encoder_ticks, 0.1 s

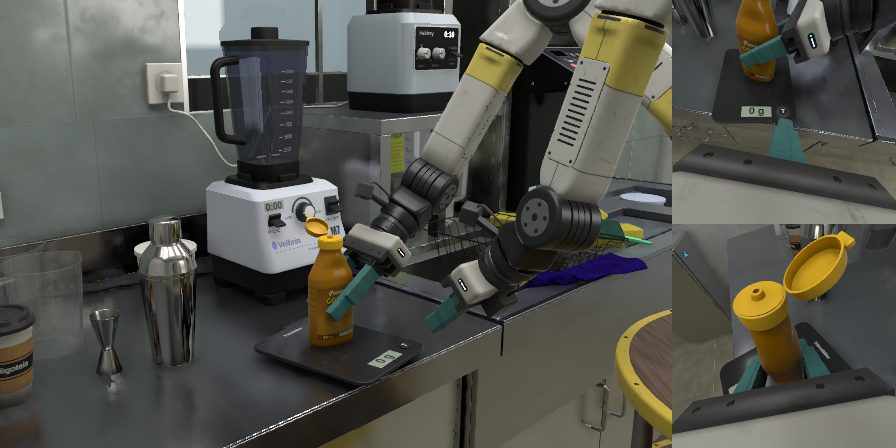R joints 33 37 8 115 90 32 31, 663 -245 898, 62 45 -64, 59 -81 0, 45. L joints -55 39 -24 135 155 35 17, 499 -190 897, 47 -53 -70, -75 -67 0, 0. Camera 602 765 1275, 4 -97 -24, -100 -4 -1
2420,2469,2136,3352,3072,2413,2405,45,1421,2493,1780,3583,3809,2441,2244,0

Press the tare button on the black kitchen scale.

2422,2471,2136,3353,3077,2414,2397,40,1421,2493,1780,3583,3809,2441,2244,0
